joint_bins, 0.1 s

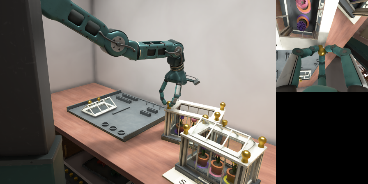R joints 69 50 40 7 -68 162, 277 -510 185, -17 23 -96, -59 76 28, 21, tips 0 -19 153, 16 9 152, -16 9 153. Torso joints 841. Base. Camera -649 -270 573, 94 -10 -34, -10 -100 2

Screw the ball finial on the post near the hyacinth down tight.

128 128 128 135 125 108 41 128 126 128 129 128 128 127 129 128 128 128 128 128
